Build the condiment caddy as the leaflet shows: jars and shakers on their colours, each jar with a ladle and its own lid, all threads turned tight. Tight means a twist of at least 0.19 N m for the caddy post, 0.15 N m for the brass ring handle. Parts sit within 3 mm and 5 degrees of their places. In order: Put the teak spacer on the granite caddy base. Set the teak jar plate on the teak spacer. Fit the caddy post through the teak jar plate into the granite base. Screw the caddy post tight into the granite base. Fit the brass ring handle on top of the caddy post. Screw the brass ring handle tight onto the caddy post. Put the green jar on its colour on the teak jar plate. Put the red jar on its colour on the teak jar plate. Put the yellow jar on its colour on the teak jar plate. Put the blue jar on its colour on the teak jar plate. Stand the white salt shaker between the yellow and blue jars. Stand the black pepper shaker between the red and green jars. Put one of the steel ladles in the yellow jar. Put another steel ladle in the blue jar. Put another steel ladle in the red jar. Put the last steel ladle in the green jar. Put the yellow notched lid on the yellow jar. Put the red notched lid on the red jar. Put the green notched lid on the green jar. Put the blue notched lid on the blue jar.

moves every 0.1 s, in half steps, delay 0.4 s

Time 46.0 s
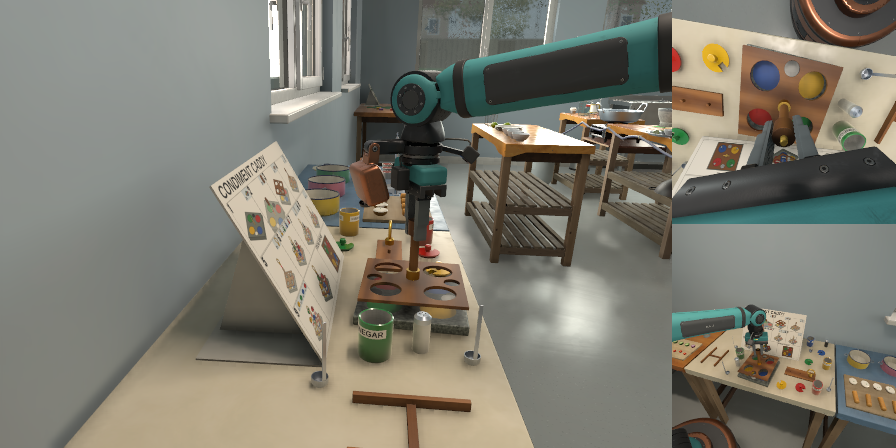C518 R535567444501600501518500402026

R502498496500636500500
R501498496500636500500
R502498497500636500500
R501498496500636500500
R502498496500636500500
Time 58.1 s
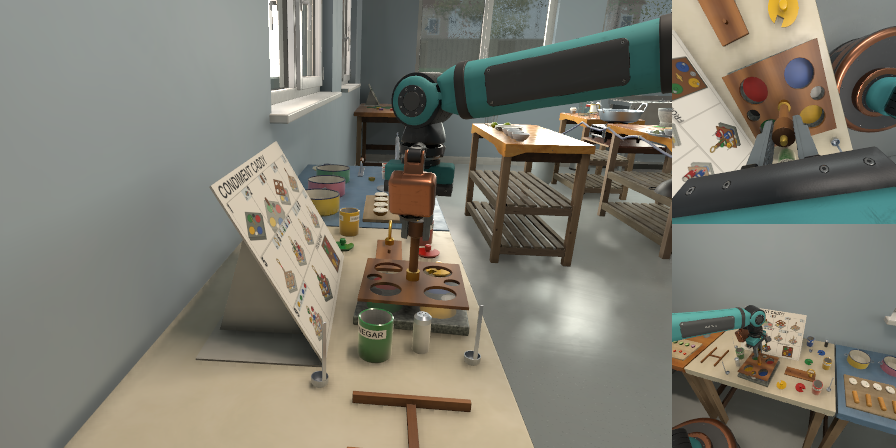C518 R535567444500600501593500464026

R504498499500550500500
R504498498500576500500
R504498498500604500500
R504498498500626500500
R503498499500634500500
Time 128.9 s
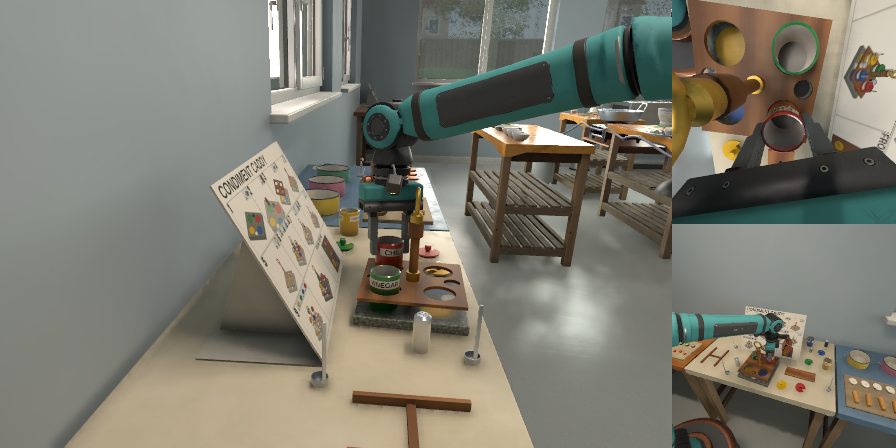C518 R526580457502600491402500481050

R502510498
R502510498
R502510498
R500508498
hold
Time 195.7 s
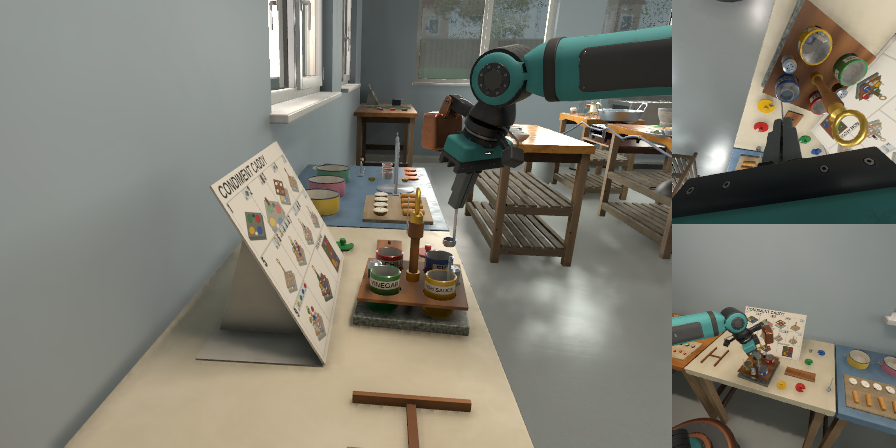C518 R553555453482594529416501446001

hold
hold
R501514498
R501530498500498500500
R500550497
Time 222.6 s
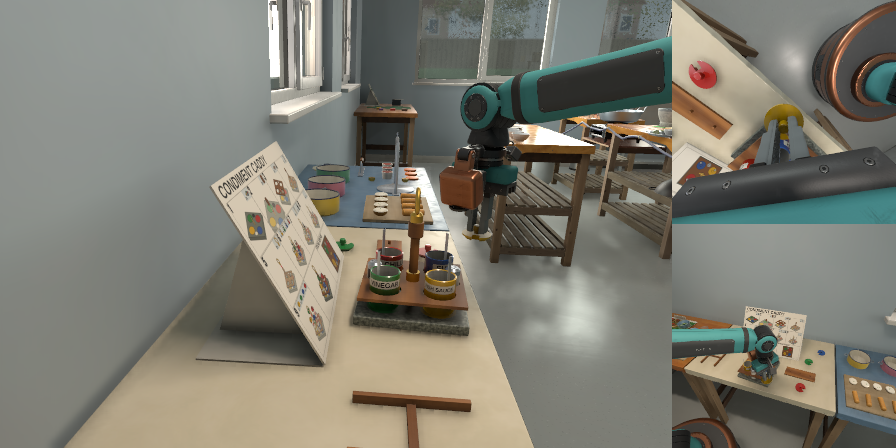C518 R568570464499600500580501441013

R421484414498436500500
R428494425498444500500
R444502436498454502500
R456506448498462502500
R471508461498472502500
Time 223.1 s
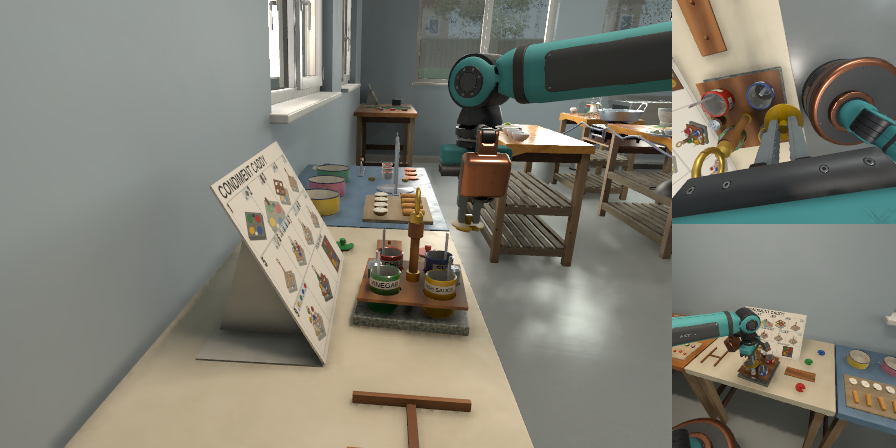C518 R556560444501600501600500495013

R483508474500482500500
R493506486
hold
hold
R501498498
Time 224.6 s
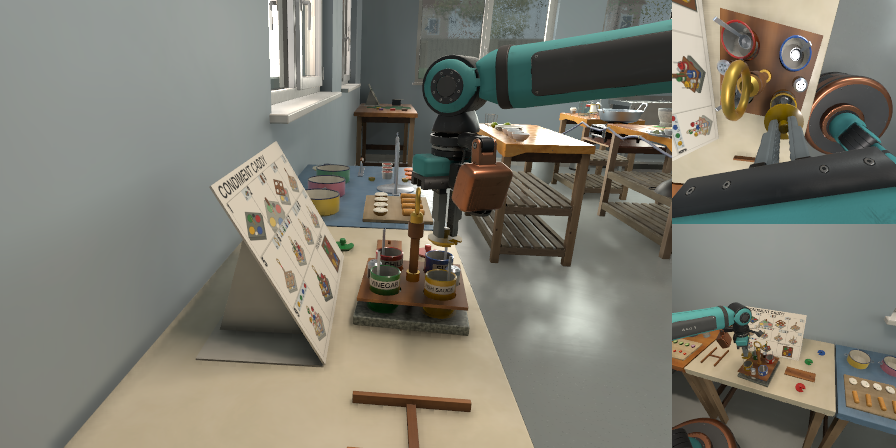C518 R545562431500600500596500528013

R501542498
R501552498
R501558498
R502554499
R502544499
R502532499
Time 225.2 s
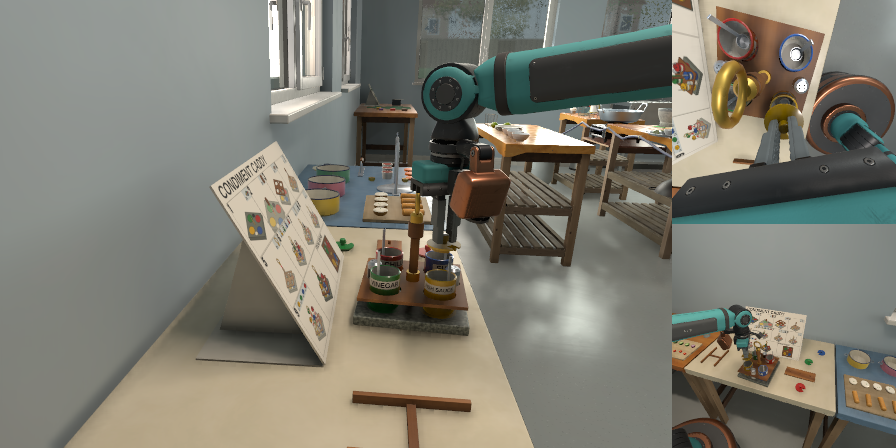C518 R545565431500600500596500526013

R501520498
R501512498
hold
hold
R502498499
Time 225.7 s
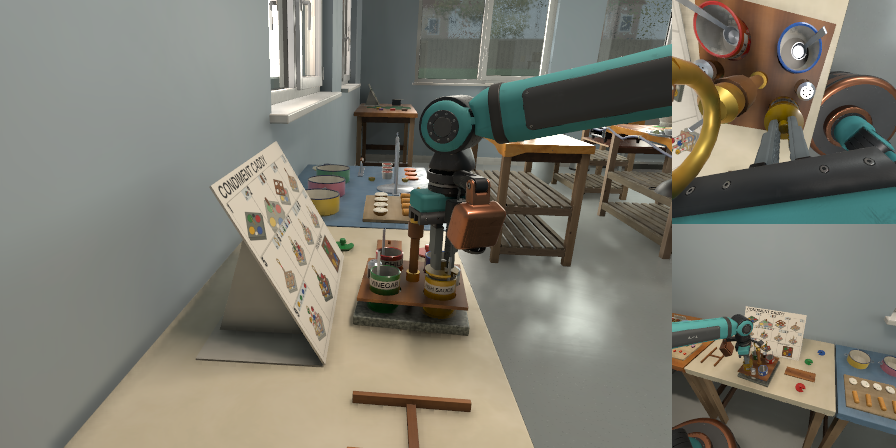C518 R545576431500600500597500526013

hold
hold
hold
R500498500500500500510
R500498500500500500506
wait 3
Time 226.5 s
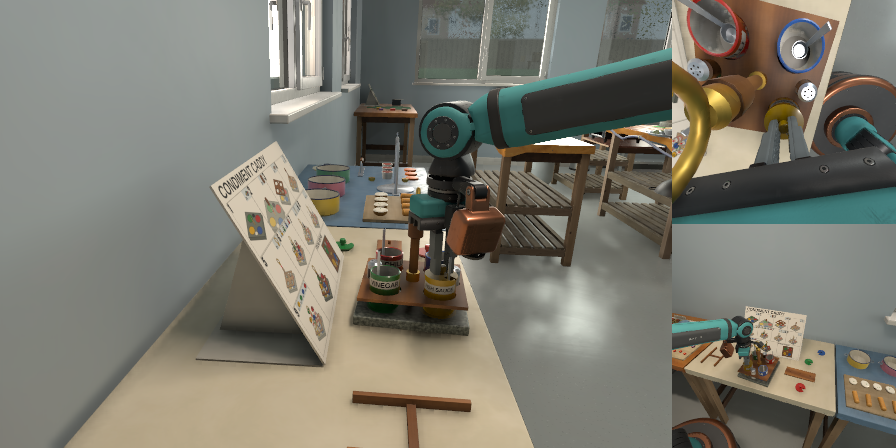C518 R545578431500600500597500526013

R502498499
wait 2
R502482499
R502462499
R504436499499506502500
R510418501499514502507
R524410504498534499500
R537412509498552500500
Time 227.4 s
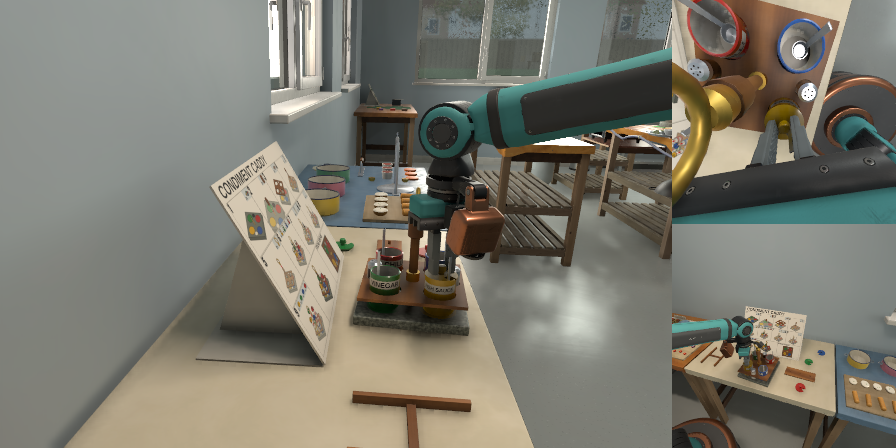C518 R545577431501600500597499526019

R548428515496570499500
R552448521496582500500
R552470528496586500500
R551486532498588500500
R549498536498588501500
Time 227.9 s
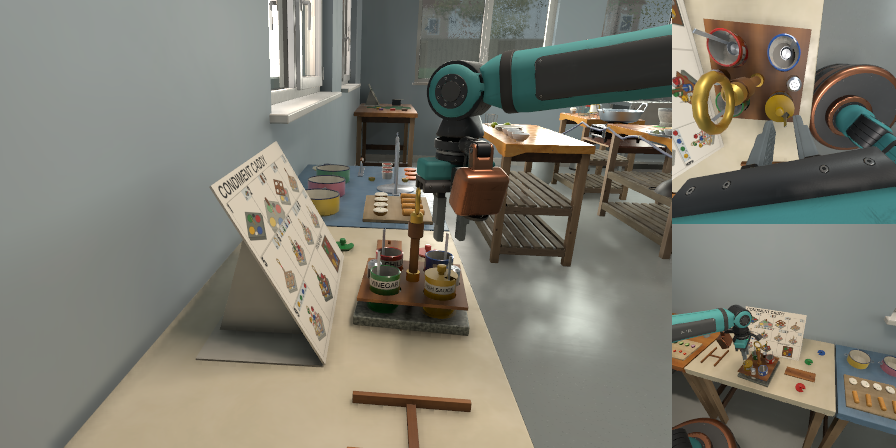C518 R548561432500600499599500510026

R547506541498588501500
R543514549498588501500
R539522556500586503500
R533530566500586503500
R528538576502586501500
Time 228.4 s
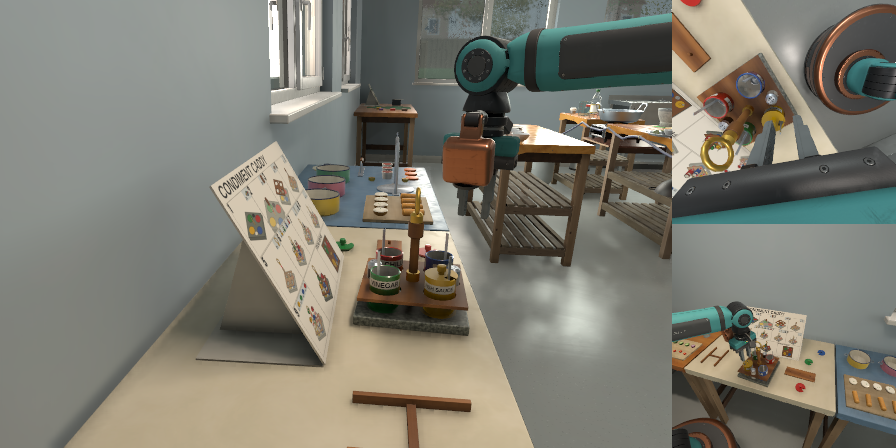C518 R558555438498600497586500450026

R520546590500588500500
R510552601501588498500
R498560617501588498500
R486564627502586498500
R473566634502586498500
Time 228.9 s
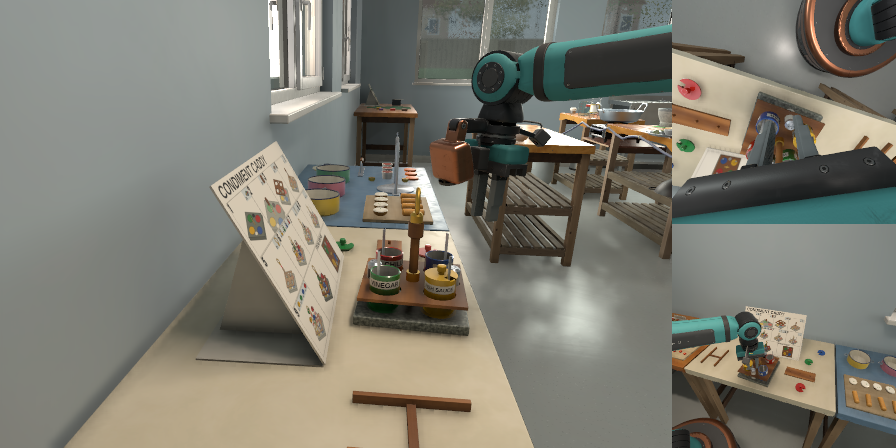C518 R566560450495600497538500407026

R464564634501584496500
R458558626501586496500
R457552614500586496500
R460544595500586496500
R467536578498586497500
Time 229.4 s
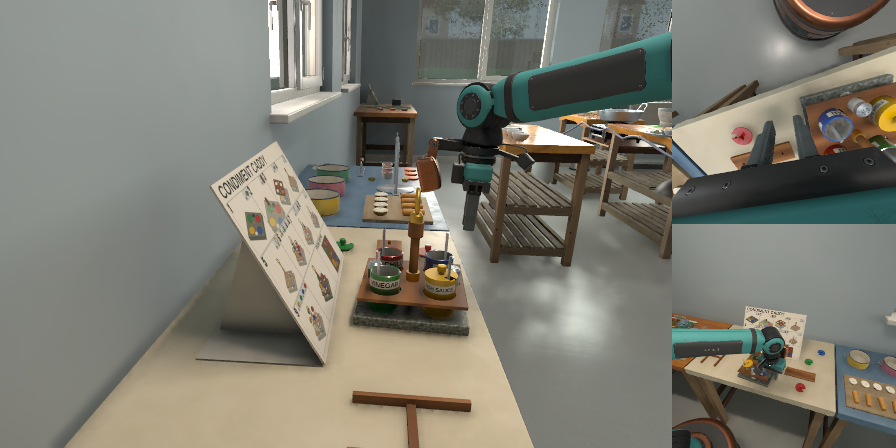C518 R565573475495600500474499404026

R475530559499584499500
R483522545500578500500
R490518529501568498500
R494512519501556498500
R497510510500540500500
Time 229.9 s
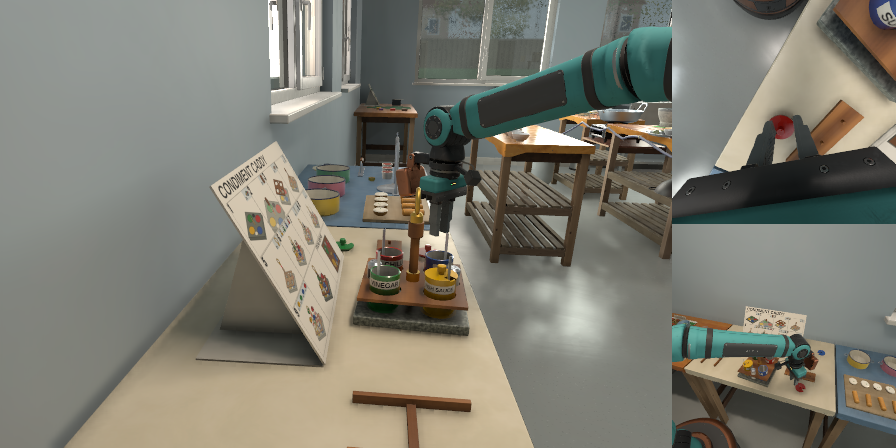C518 R557583497499600500425500434026

R501508504502526500500
R502504500502514500500
hold
hold
hold
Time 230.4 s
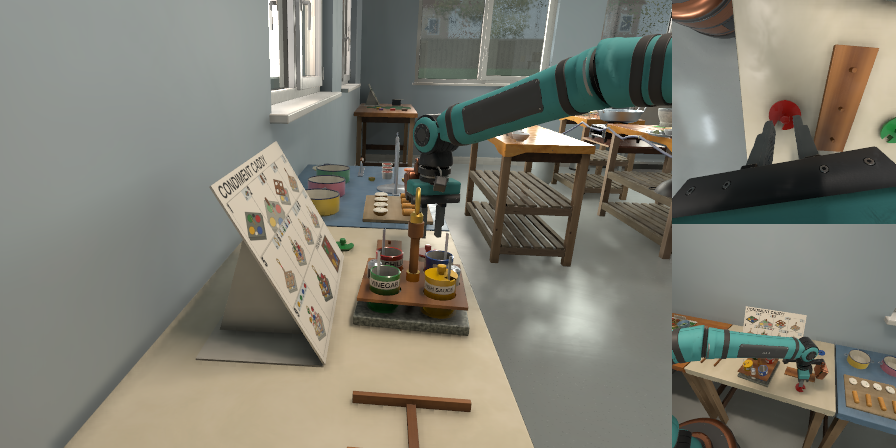C518 R554589506500600500401500484026

hold
R500516498
R500532498500502500500
R500544498
R500538498
R502522496
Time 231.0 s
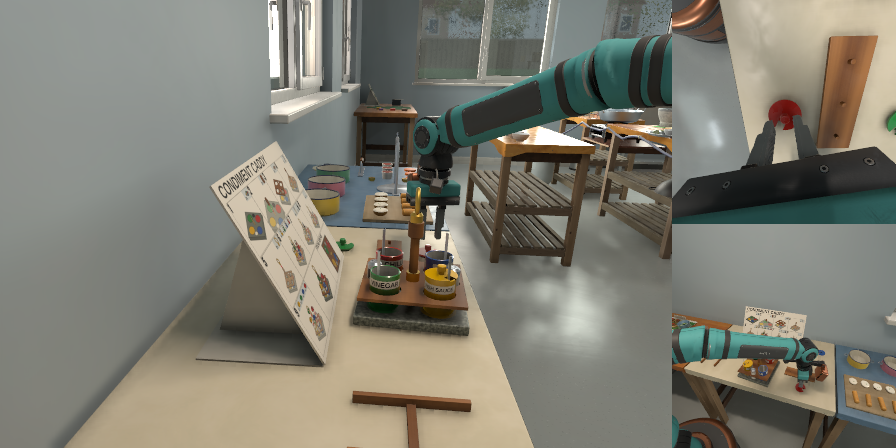C518 R554589506500600500401500490026

R502508498
hold
R500498498500500500474
R500496498
hold
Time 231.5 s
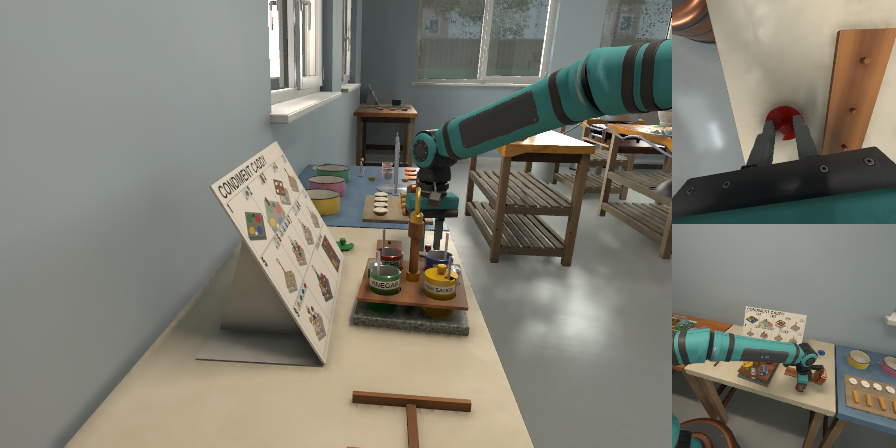C518 R554597506500600500400500491026

hold
hold
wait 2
R500486496500498502500
R499474492500496502500
R494458483500488500500
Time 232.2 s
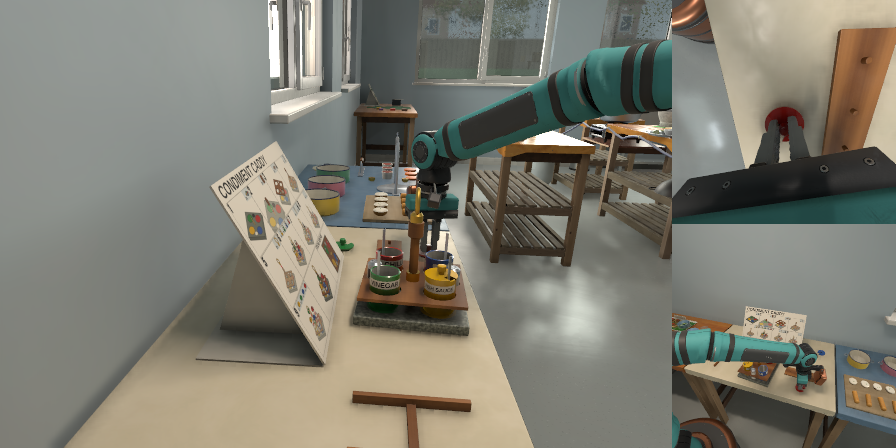C518 R554597506500600500400500491013

R487446471500478500500
R479434457500464500500
R472422445500454500500
R463408431500440500500
R458400421500430500500
R451402410499422502500
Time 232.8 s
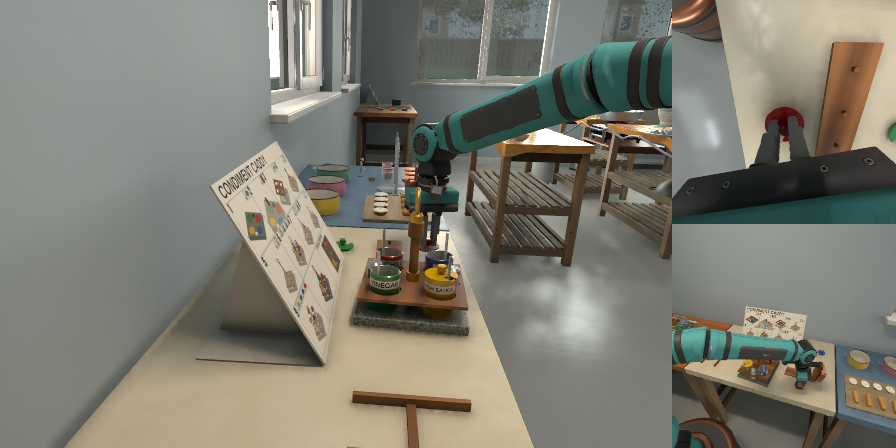C518 R553592504500600500401500485013

R447408403499420502500
R443422396499422502500
R442436393498428499500
R444454397497438500500
R448468402498450501500
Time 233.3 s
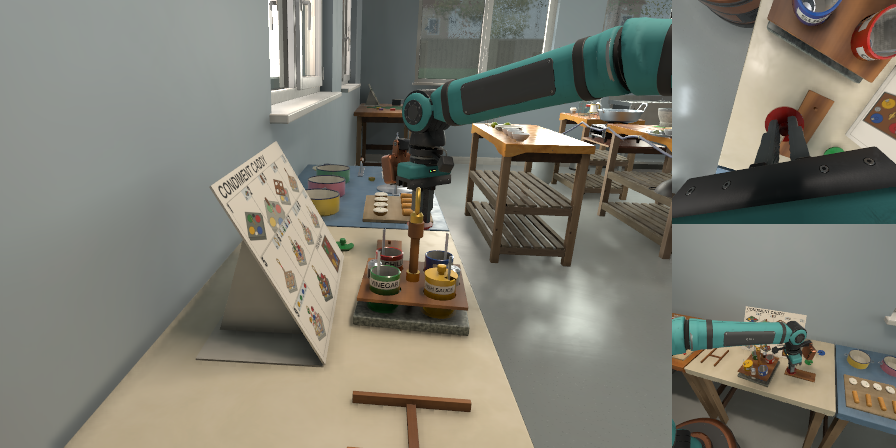C518 R545573490500600501417501444013

R456484414498462501500
R464494427498474501500
R474504448498484501500
R483510466498490501500
R493508481
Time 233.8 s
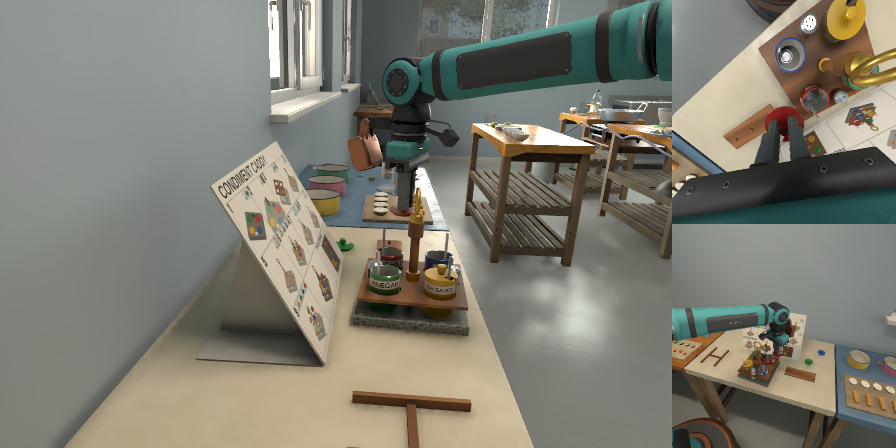C518 R533561469500600500456500410013

R499504490
hold
hold
hold
R500510500
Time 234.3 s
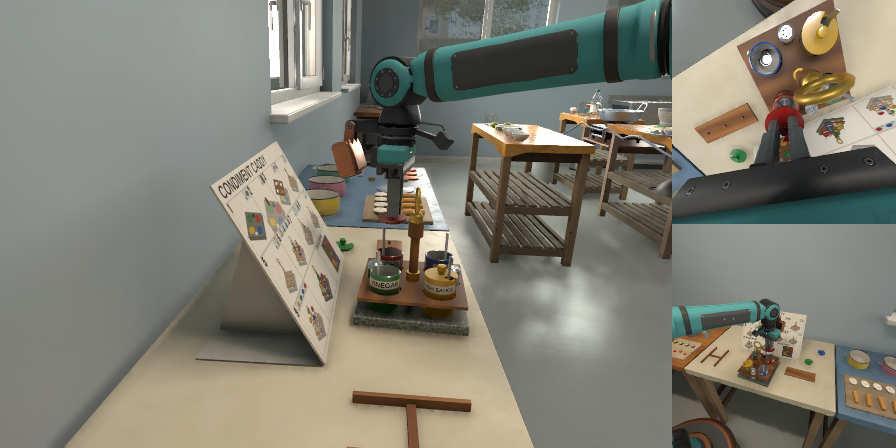C518 R527562458500600500468500405013

R499524498
R499542498
R501552497
R501556497
R502554499
R501544497
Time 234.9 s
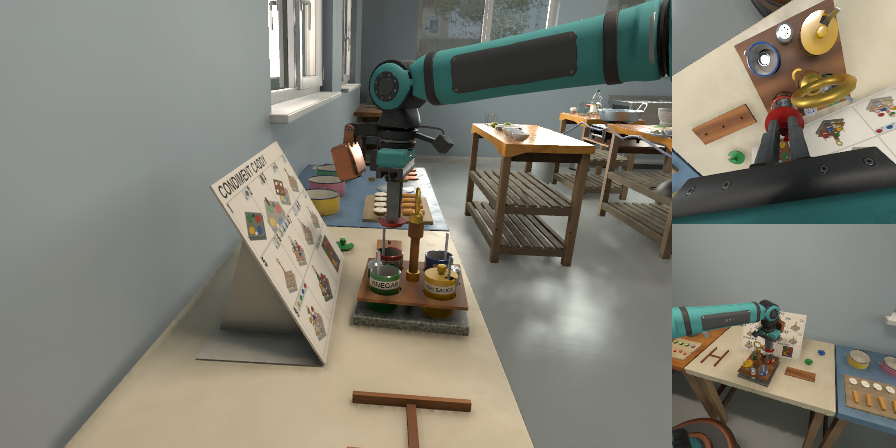C518 R527563458500600499468499405013

R501532497
R503520497
R501512497
hold
hold
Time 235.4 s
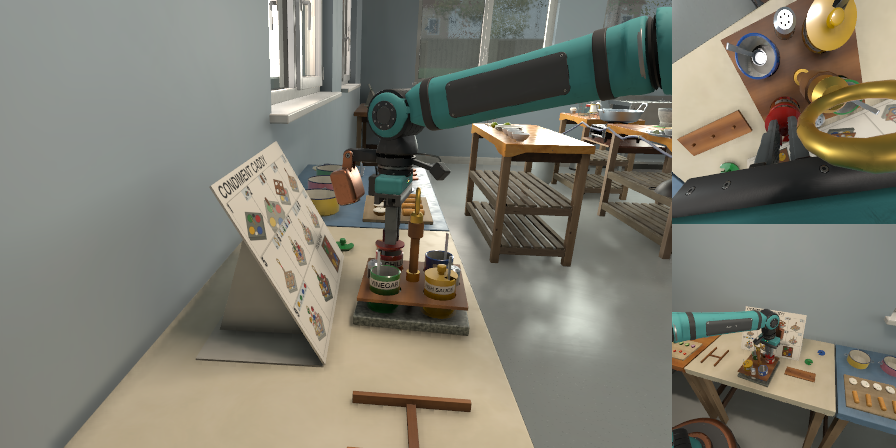C518 R527575458500600499468499405013

R501498497
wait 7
R501498497500500500510
R501498497500500500506
hold
hold
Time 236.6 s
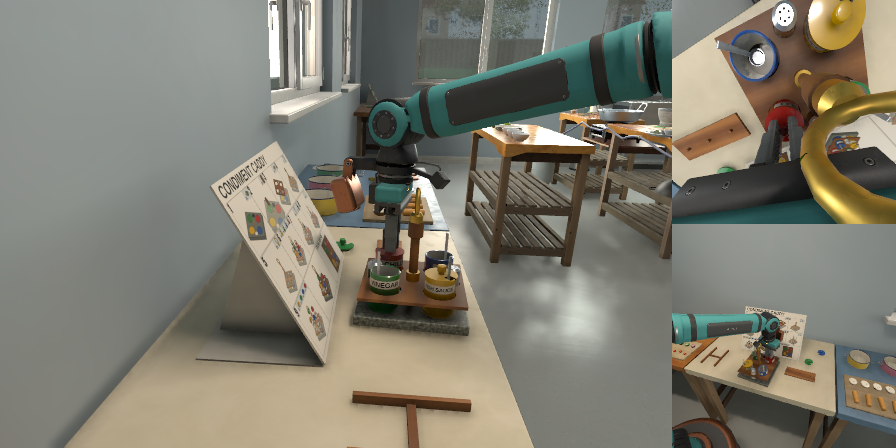C518 R527578457500600499468499405013

R502496499
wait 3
R501482497
R502466499
R503444501502506499500
R503434508501516497507
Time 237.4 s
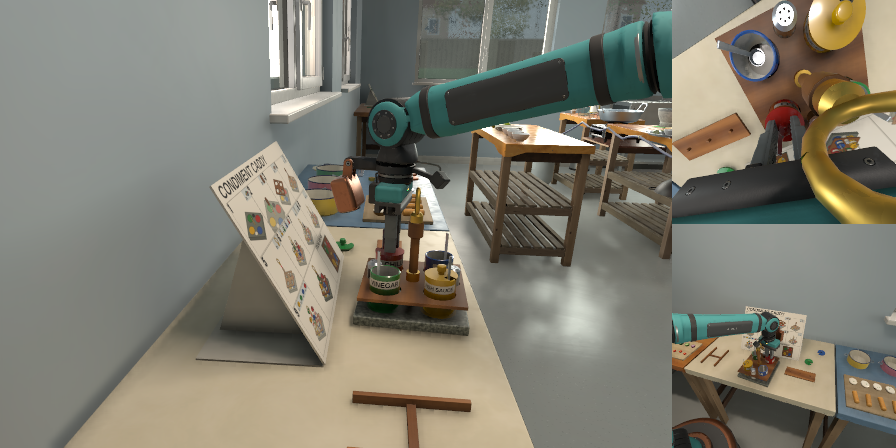C518 R527578457500600499468499405019

R499436517499532496500
R495448532496550495500
R484470550496566495500
R475488565496576493500
R465504578496580493500
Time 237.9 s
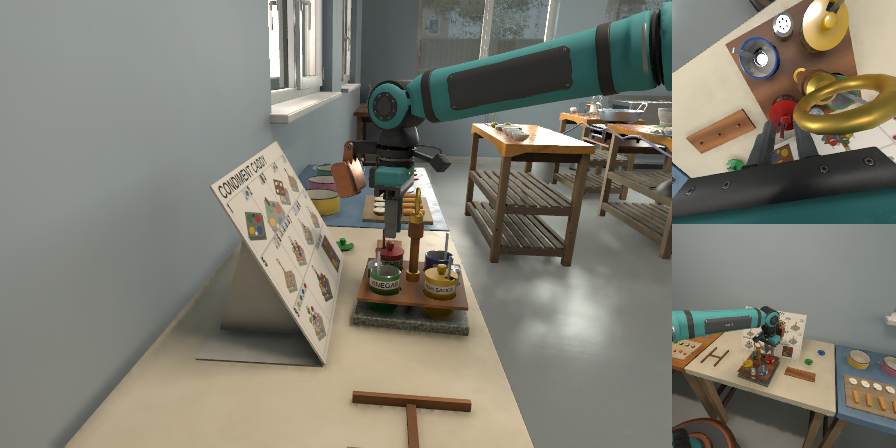C518 R527571458500600500465500406026

R460514586494582492500
R455526595491582495500
R455536603491582496500
R452546608489582496500
R454552611488582497500
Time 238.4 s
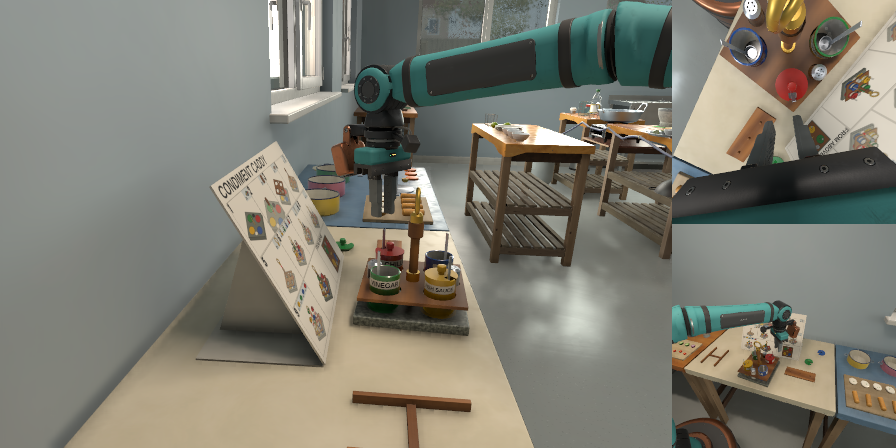C518 R523564469504600496427500432026

R455556608488578499500
R460558604488574500500
R467554594488564502500
R474552581488556503500
R480544565491544504500
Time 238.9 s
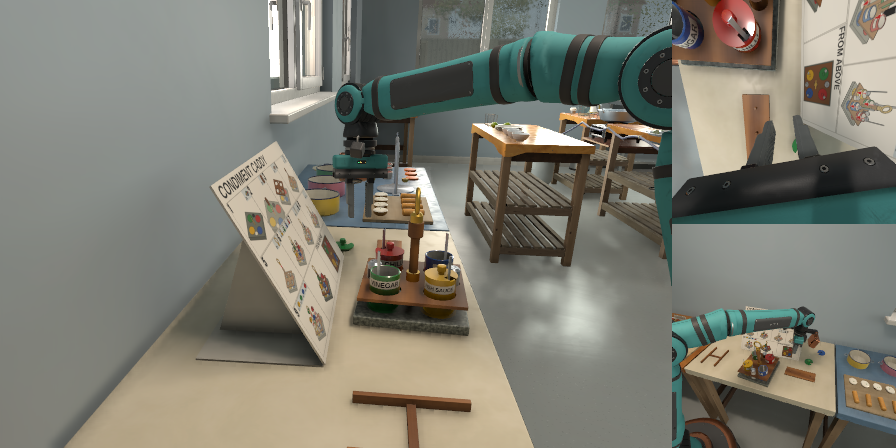C518 R512574494501599485400500493026

R485538550495536504500
R491528535497524503500
R496520521499516503500
R498510510498508501500
hold
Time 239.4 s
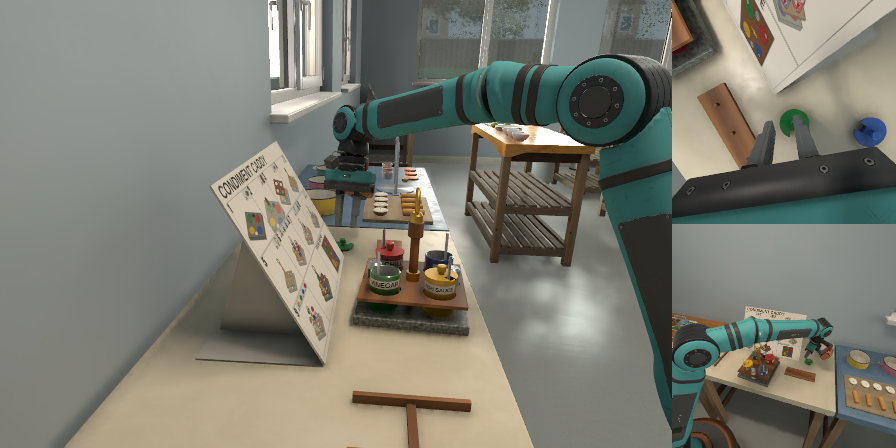C518 R505586512491597477407500536026

R500498500
hold
hold
R502514495500498500500
R501530493
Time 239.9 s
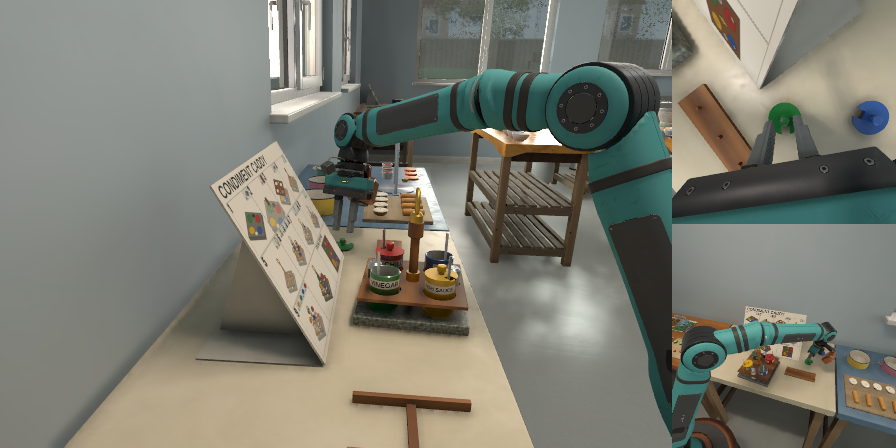C518 R504590517488597477411500545026

R499540494500496500500
R500534496
R501520497
hold
hold
R501498497500500500474
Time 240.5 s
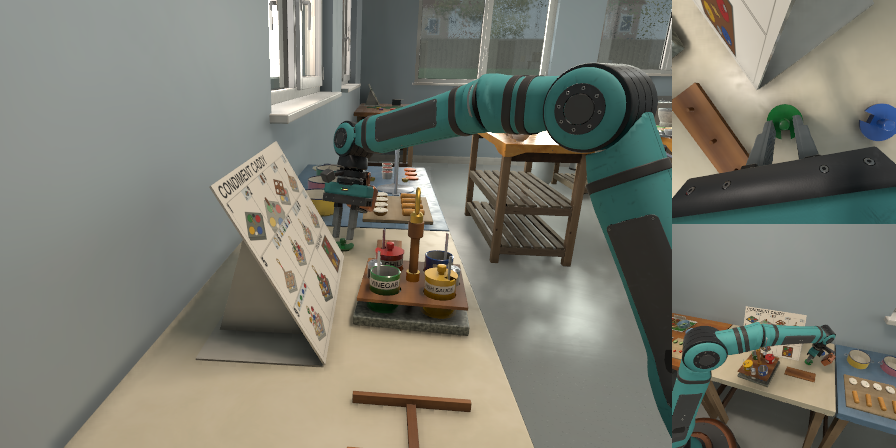C518 R504595516489597476410500544026

hold
hold
hold
hold
hold
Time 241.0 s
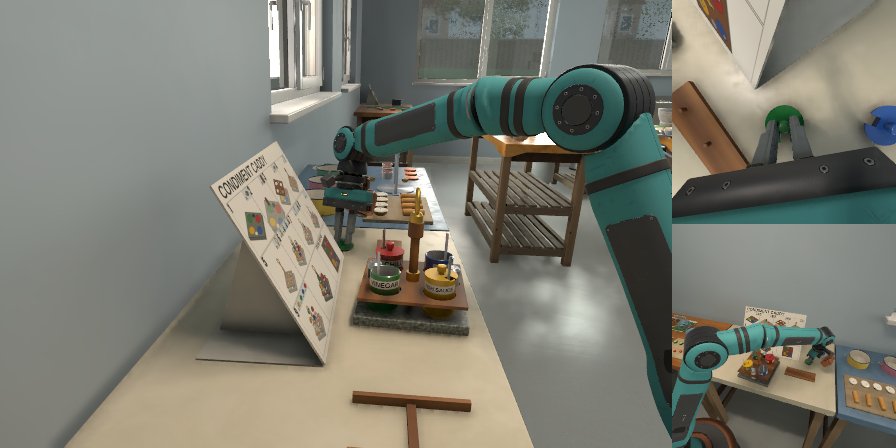C518 R504597516489597476410500543014

R503488496501498502500
R505476496501494502500
R509466491501480502500
R516462486502466499500
R521460478500448500500
R527454469500434500500
R530446458500424500500
R532442450500418500500
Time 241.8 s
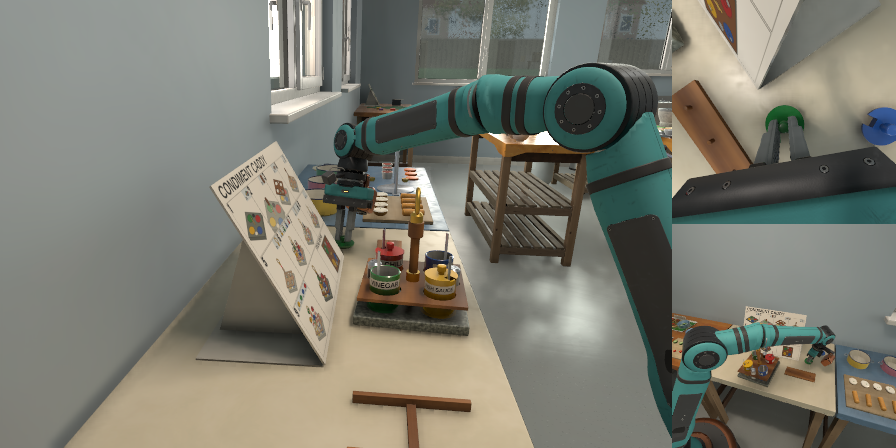C518 R504594515489597476408500540013

R531440440500416500500
R531438434500414500500
R529436424500414498500
R527434419501414498500
R525432408500414500500
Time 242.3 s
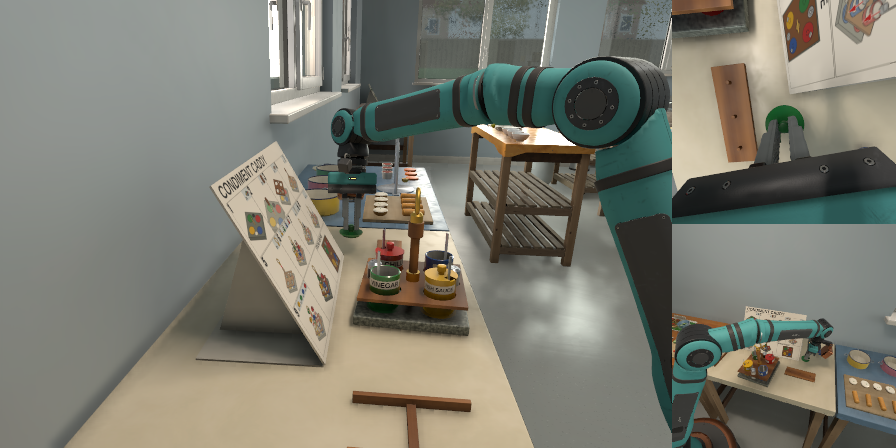C518 R509585509501597475400499493013

R524432398498414499500
R522432386500414500500
R518434376499414499500
R516438368500414500500
R514444363500414500500
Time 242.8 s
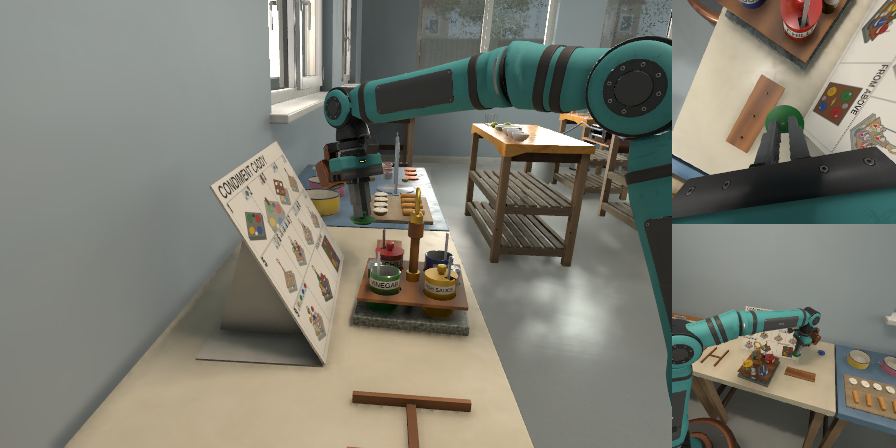C518 R515572493517597481424500435013

R510454361500414500500
R508466363498416500500
R508482375498416500500
R510498390498416500500
R509510414498420500500
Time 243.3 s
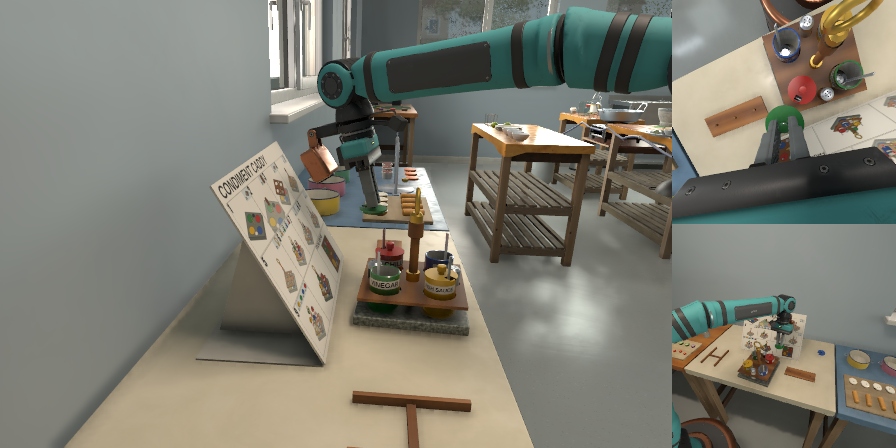C518 R519559467525597495479500402013

R510520434498426499500
R510524458500438500500
R509524473499450502500
R508518486499464502500
R505514494499476502500
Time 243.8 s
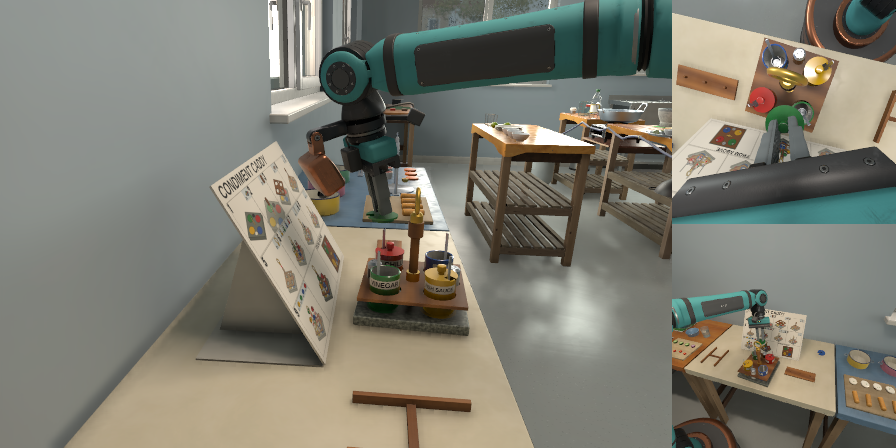C518 R521556442524597511542500409013

R503508497500488500500
hold
hold
R503498500
hold
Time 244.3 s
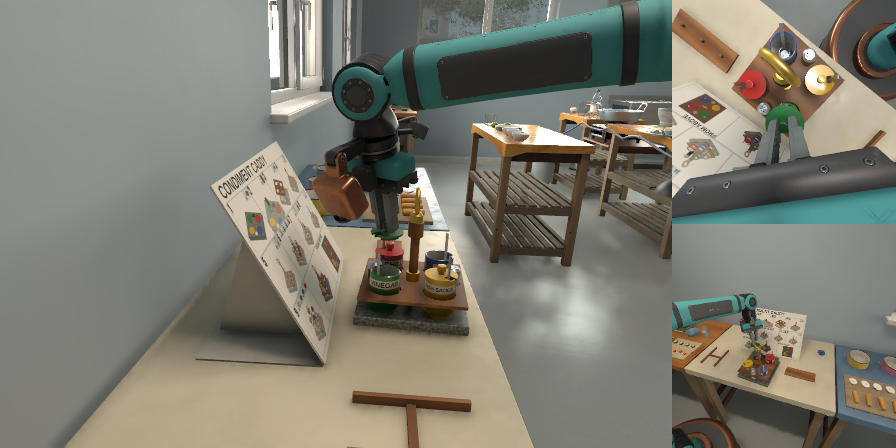C518 R522561436518597518571500430013

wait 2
R500510497500502500500
R500522497
R500542497500502500500
R500552497
R501558499
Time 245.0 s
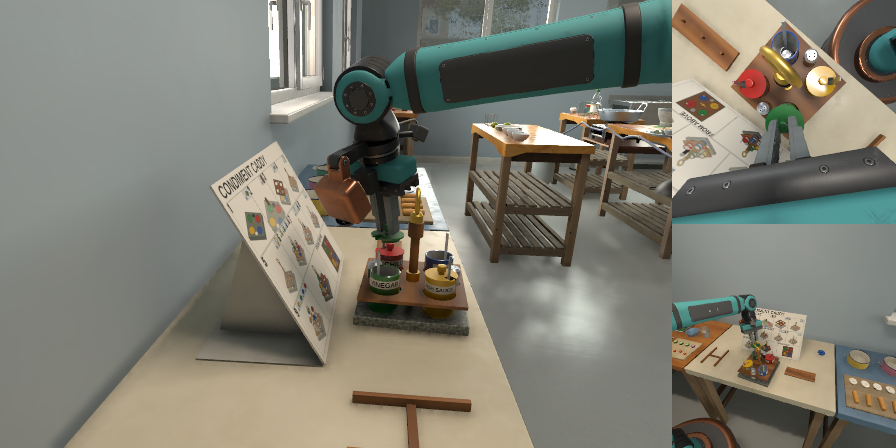C518 R522561436518597518573499431013

R500554500
R501544499
R501532499
R503520497
R503512497
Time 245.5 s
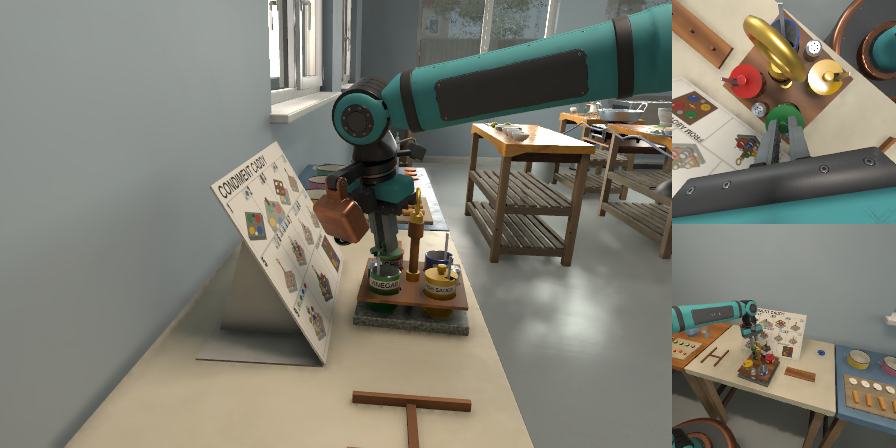C518 R522569435519597518572499430013

hold
hold
hold
R501498499500500500500
hold
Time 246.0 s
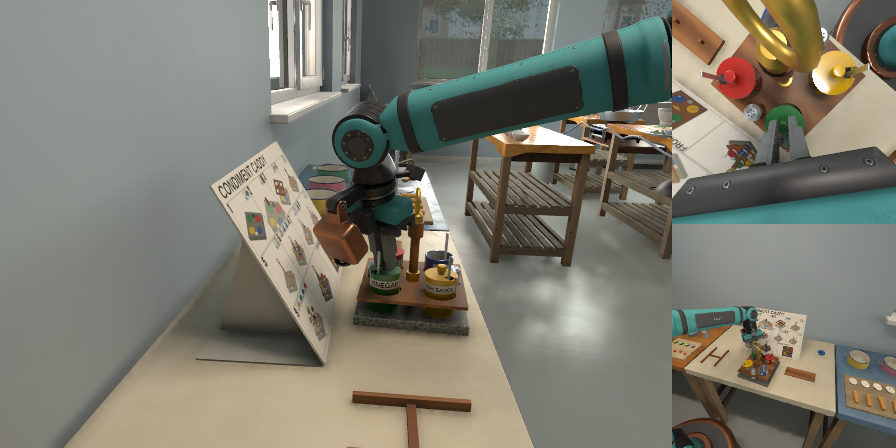C518 R522577435518597518572499430013

hold
hold
R501498499500500500510
R501498499500500500506
hold
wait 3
